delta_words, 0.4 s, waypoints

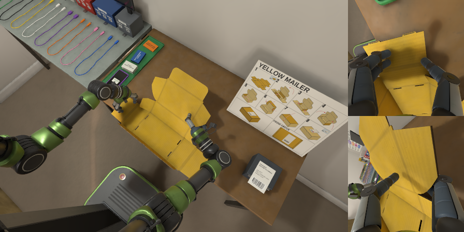R 78 856 336, -18 44 88, 74 65 -17, 29, tips 0 -24 146, 12 22 146, -12 22 146. L -260 930 440, 0 100 -1, 85 1 53, 63, tips 0 41 145, 12 -39 146, -12 -40 147. Base. Camera 1757, -1 93 38, 100 2 0

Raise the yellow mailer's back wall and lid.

R left 1 near 1 close 1t500500500i500500500m500500500 L left 1 down 18 away 1 ccw 1 close 1t500500500i500499500m500500500 B500500500
